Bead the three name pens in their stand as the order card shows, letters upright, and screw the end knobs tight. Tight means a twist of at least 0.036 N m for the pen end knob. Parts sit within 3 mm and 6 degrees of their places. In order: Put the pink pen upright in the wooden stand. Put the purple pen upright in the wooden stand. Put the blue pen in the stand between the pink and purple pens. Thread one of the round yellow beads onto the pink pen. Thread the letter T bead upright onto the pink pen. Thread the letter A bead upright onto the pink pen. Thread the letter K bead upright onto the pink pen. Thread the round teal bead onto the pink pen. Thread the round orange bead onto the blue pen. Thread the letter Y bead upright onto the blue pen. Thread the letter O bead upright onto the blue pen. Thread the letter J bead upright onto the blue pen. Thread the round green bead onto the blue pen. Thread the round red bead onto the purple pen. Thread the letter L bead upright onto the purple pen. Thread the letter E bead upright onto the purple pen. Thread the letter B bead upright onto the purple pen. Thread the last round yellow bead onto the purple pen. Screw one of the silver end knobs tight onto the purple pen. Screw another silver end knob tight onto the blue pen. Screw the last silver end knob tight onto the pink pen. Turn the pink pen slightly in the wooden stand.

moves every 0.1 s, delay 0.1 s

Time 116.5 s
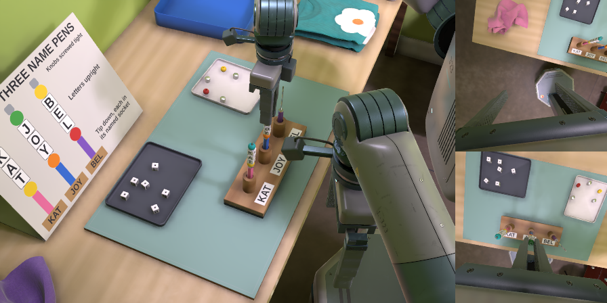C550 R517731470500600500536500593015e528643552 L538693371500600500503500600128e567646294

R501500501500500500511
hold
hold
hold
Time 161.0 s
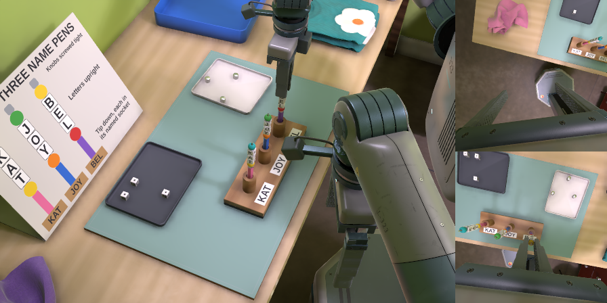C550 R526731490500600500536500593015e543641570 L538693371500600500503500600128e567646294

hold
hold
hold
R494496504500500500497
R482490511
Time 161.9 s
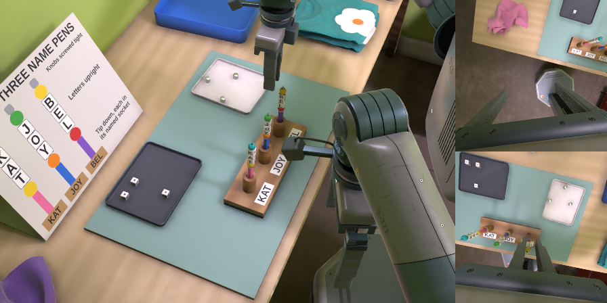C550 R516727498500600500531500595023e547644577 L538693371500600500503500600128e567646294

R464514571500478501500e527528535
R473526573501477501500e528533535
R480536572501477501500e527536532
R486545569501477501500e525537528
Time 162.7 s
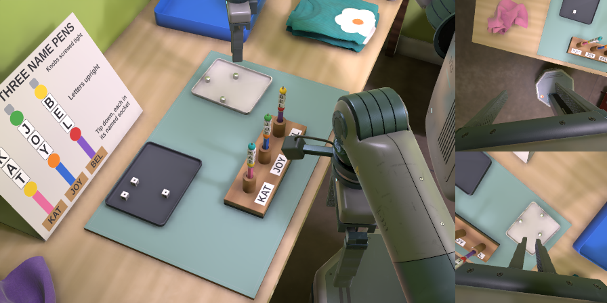C550 R501749538500600499483501599023e562665595 L538693371500600500503500600128e567646294

R500540514
R501523506
R501510502
hold
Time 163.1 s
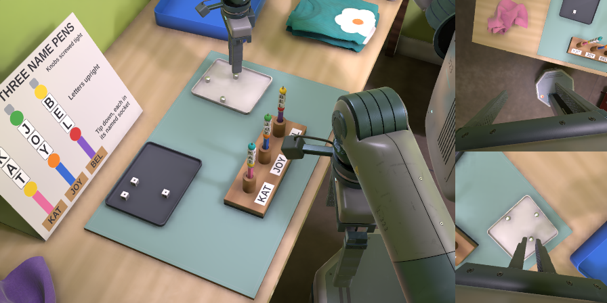C550 R500761543500600500476500597023e562670596 L538693371500600500503500600128e567646294

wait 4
R501499499
hold
hold
R501508499500499500500
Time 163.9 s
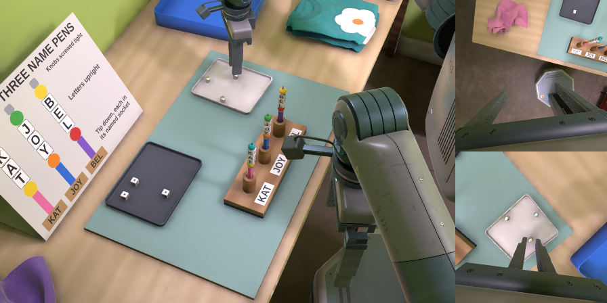C550 R500762543500600500476500597023e562670596 L538693371500600500503500600128e567646294

R502516499
R502520499
R501518500500500500500
hold
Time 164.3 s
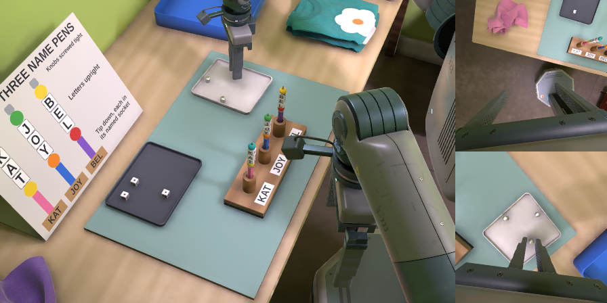C550 R500767543500600500476500597023e561672596 L538693371500600500503500600128e567646294

hold
hold
hold
R501500500500500500487
hold
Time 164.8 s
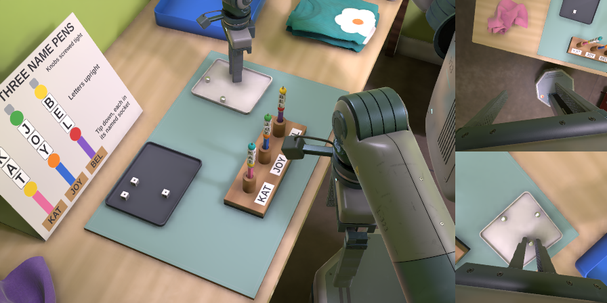C550 R500769543500600500476500597023e561673596 L538693371500600500503500600128e567646294

hold
hold
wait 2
R502485498
R504470494500498500500
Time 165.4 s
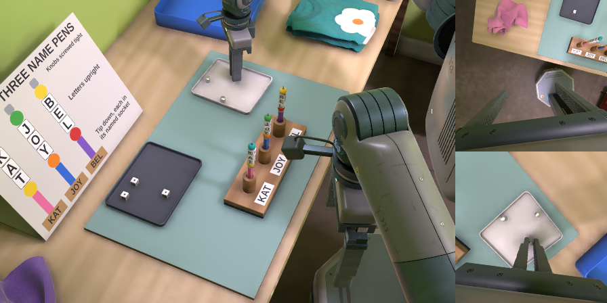C550 R500769543500600500476500597013e561673596 L538693371500600500503500600128e567646294

R508451482500492500500e501480498
R514440471500485500500e499473495
R519436458500480500500e494469491
R523438451500478500500e489467486
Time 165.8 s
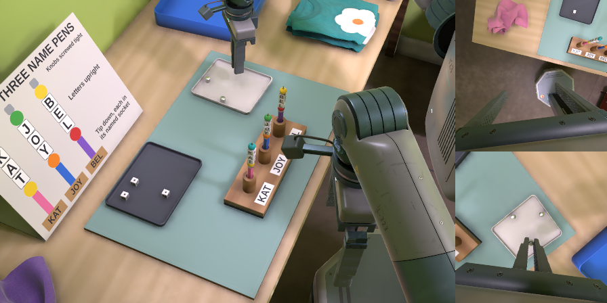C550 R503754537500600500467500594013e562665595 L538693371500600500503500600128e567646294

R526442445500478500500
R528446442500479499500
R530450439500479499500
R530453436500478499500e473464469
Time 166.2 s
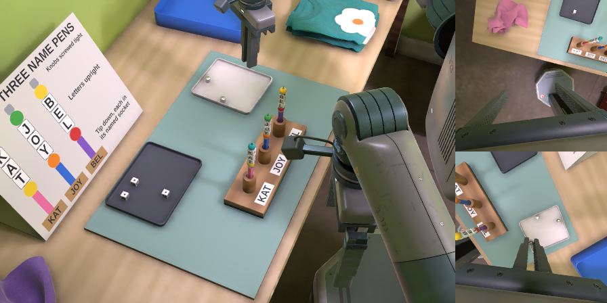C550 R511736520499600500446500584013e557655589 L538693371500600500503500600128e567646294

R532457434500477499500e470463463
R532462433500477499500e469463459
R530473439500483499500e470469459
R525483449499489499500e474477463
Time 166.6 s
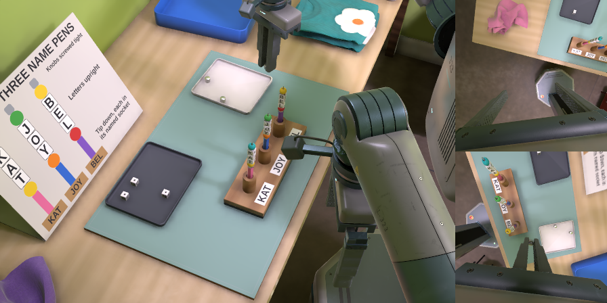C550 R520723500499600501427499568013e548643577 L538693371500600500503500600128e567646294

R517492466
hold
R504499493499500500500
hold
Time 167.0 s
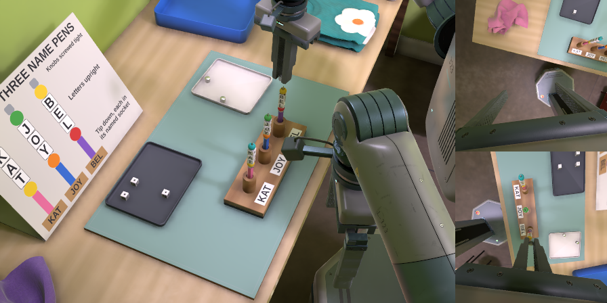C550 R525720489500600500423500563013e544640571 L538693371500600500503500600128e567646294

hold
hold
hold
R503506503
R505512505
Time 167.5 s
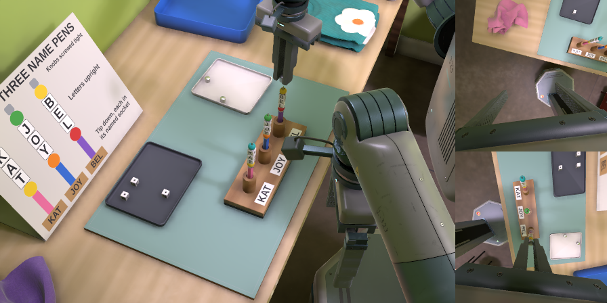C550 R525720489500600500423500564013e544640571 L538693371500600500503500600128e567646294

R505515505
R503513503
R502510501
R501508500500504500500
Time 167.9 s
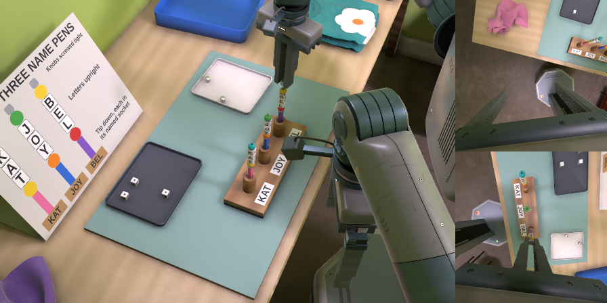C550 R526725490500600500423500564013e543642572 L538693371500600500503500600128e567646294

R501505500500524500500e500497498
R501502500500547500500e503490497
R501500500500565500500
R501500501500574500500e505484495
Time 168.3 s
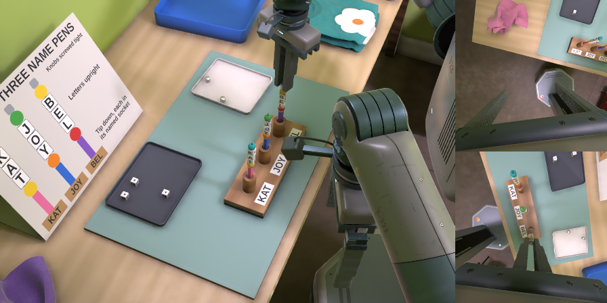C550 R526726490500600500444500583013e543640571 L538693371500600500503500600128e567646294

R501500500500577500500
R501500501500578500500e506481493
R501500500500578500500
R501500501500579500500e506480492
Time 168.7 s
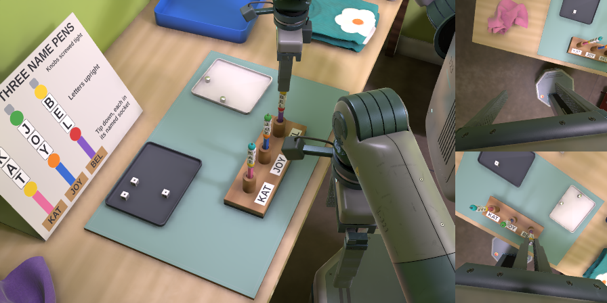C550 R526726490500600500524500597013e545635569 L538693371500600500503500600128e567646294

R501500500500579500500
R501500500500580500500e507478490
R501500500500581500500
R501500501500582500500e509476487
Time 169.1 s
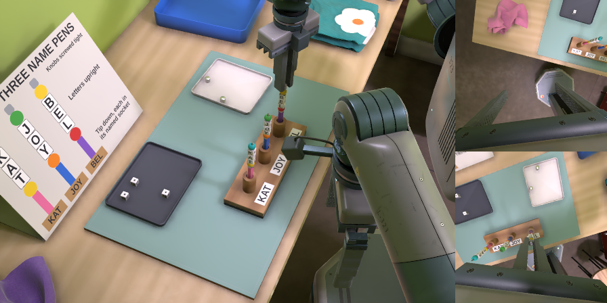C550 R526726490500600500589500545013e547628566 L538693371500600500503500600128e567646294

R501500501500583501500
R501500501500583501500e509474484
R501500500500583500500
R501500500500582500500e509472479
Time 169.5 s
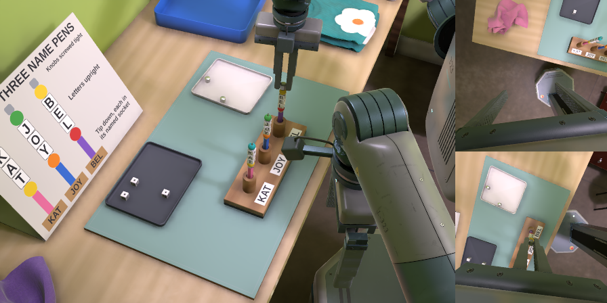C550 R526726490500600500591500458013e550620562 L538693371500600500503500600128e567646294

R500500501500582500500
R501500501500582500500e511469473
R501500501500583500500
R501500501501583500500
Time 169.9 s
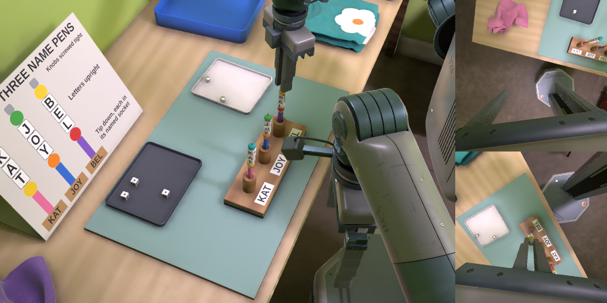C550 R526726490500600499524499403013e554611555 L538693371500600500503500600128e567646294

R501500501501582500500e512468462
R500500501501580500500e510474467
R500500501500579500500e507484478
R500500501500579500500e502494490
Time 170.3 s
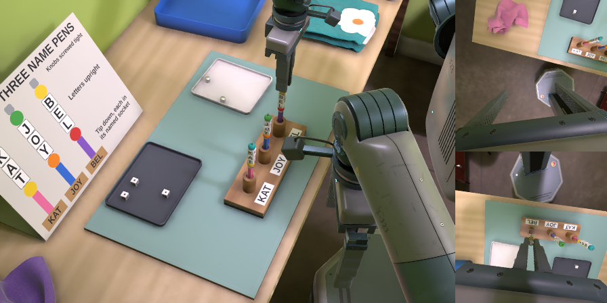C550 R526727490500600500440500420013e558602545 L538693371500600500503500600128e567646294

R501500501500568500500e499499497
R501500501500545500500
R501500501500523500500
hold
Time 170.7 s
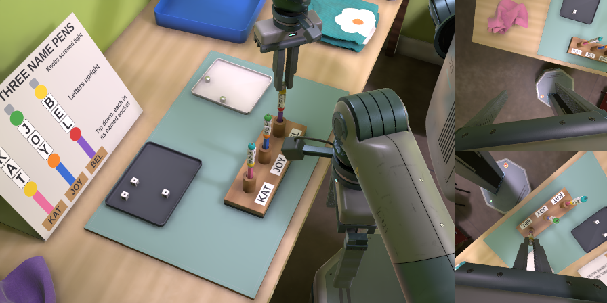C550 R526727490500600500403500476013e558601544 L538693371500600500503500600128e567646294

hold
hold
hold
R502499500500475500510e485531535
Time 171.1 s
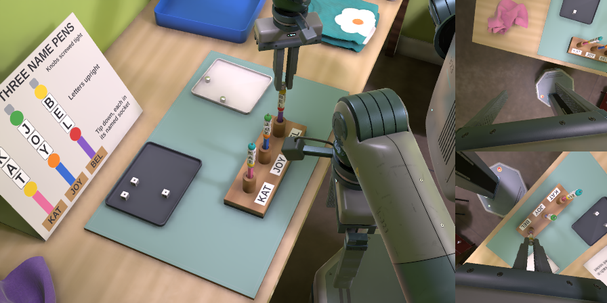C550 R526727490500600500402500480013e558601544 L538693371500600500503500600128e567646294

R502499500500450500500e472564563
R501499501500429500500e464587575
R499499504499422501500
R498499504499419501500
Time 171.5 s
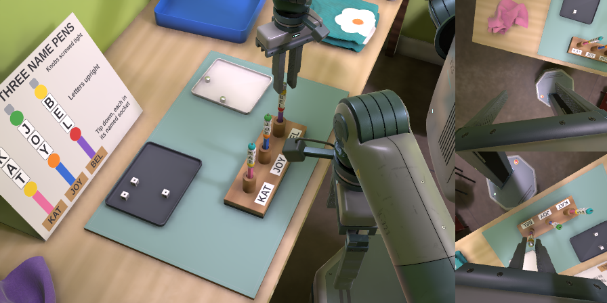C550 R527726489501600500424501435023e550621562 L538693371500600500503500600128e567646294

R500498501499418501500
R501499500500419501500e490529514
R501499500500420500500
R501500501500421500500e492521508
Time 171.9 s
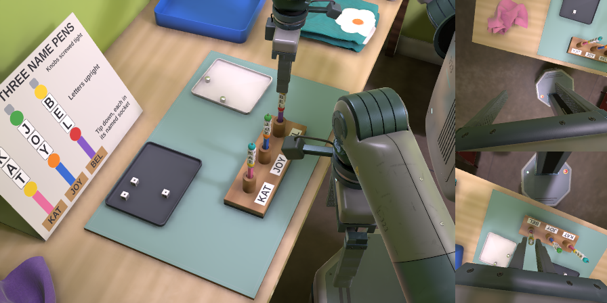C550 R526726490500600500503500400023e546632568 L539693371500600500503500600128e567646294

R501500501500422500500
R501500500499422500500e493519507
R502499500500422500500
R501499500500421500500
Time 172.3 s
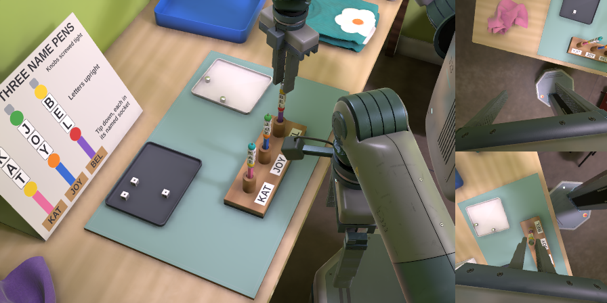C550 R526726490500600500577500436023e544638571 L538693371500600500503500600128e567646294

R501499500500421500500e494518506
R501500501500421500500
R501499501499422500500e496516504
R501500501500422500500
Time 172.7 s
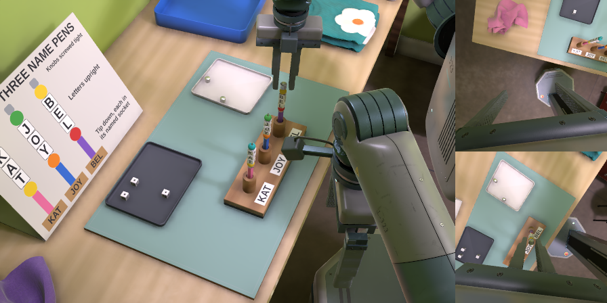C550 R526726490500600500599500517023e542644572 L538693371500600500503500600128e567646294

R501499500500422500500
R501500500500421500500e494517502
R501500500500421500500
R501500501500422500500e496514502
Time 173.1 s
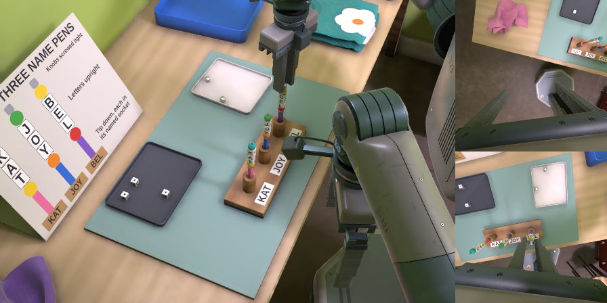C550 R526726490500600500552500585023e541649573 L538693371500600500503500600128e567646294

R501499501500422500500
R501499501500422500500e495514501
R501499500500421500500
R501499500500427500500e495513500
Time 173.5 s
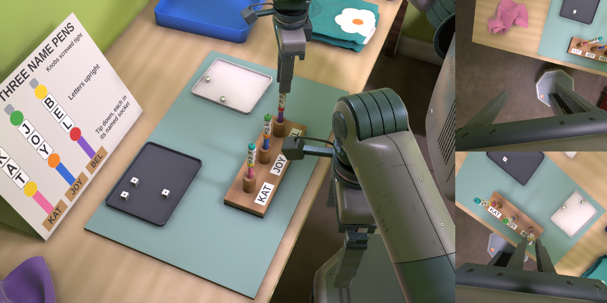C550 R526726490500600500470500595023e539654574 L538693371500600500503500600128e567646294

R501500500500447500500
hold
hold
hold
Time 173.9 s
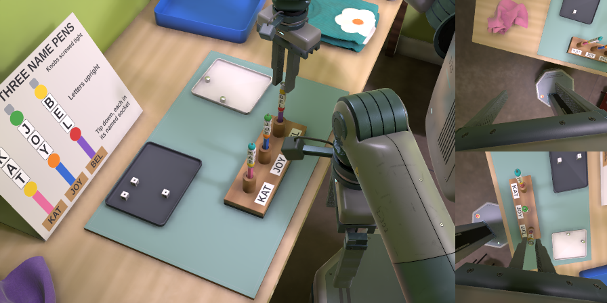C550 R526726490500600500424500565023e538656574 L538693371500600500503500600128e567646294

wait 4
R501499501
hold
hold
R501500501500524500487
R502500501500547500500e503492500
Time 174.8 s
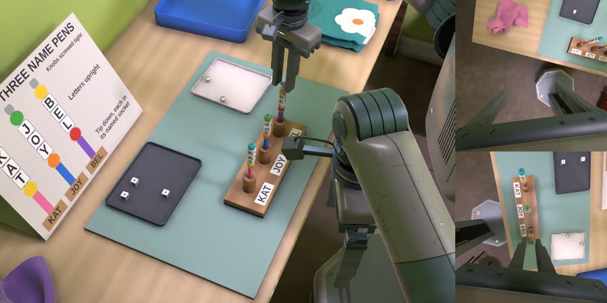C550 R526726490500600500423500564023e539656574 L538693371500600500503500600128e567646294

R502500501500567500500
R502500500500575500500e504486498
R501500500500577500500
R501500500500578500500e504485497
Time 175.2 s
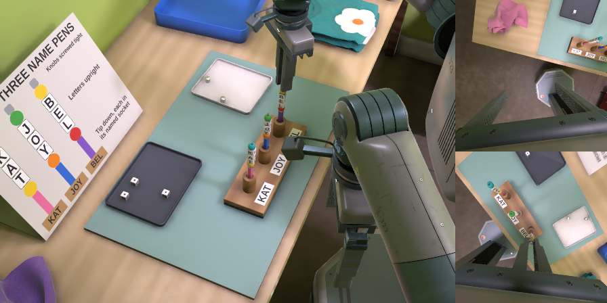C550 R526726490500600500481500598013e540652574 L538693371500600500503500600128e567646294

R501500501500578500500
R501500500500579500500e504484497
R501500501500579500500
R501500500500579500500e504484496
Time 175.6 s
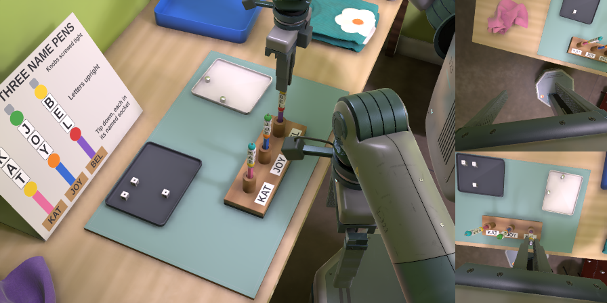C550 R526726490500600500562500579013e541647573 L538693371500600500503500600128e567646294

R501500501500579500500
R501500500500578500500e505483496
R501500501500578500500
R501500500500578500500
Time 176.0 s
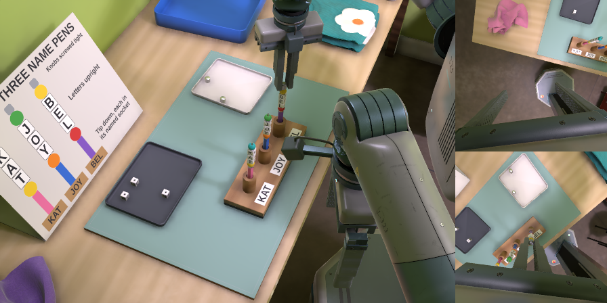C550 R526726490500600500600500505013e543642572 L538693371500600500503500600128e567646294

R501500501500579500500e505483494
R500500500500579500500
R500500501500579500500e506480492
R501500501500578500500
